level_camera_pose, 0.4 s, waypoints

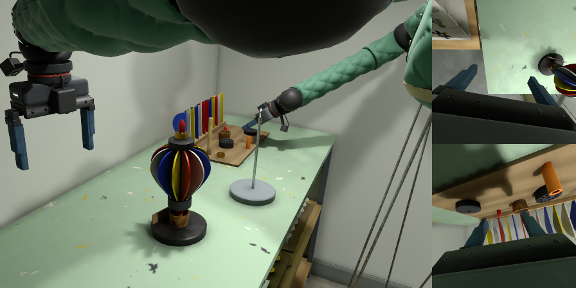R 165 472 1483, -67 64 37, -48 0 -88, 71. L -254 256 599, 1 100 0, 61 0 80, 110. Base. Camera 547, 2 35 93, 100 -6 0
R541618621433564537452500412071 L436564400501600500561500580110 B500500500

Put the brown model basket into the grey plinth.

R529618616458564564416500445071 L436564400501600500561500579110 B500500501
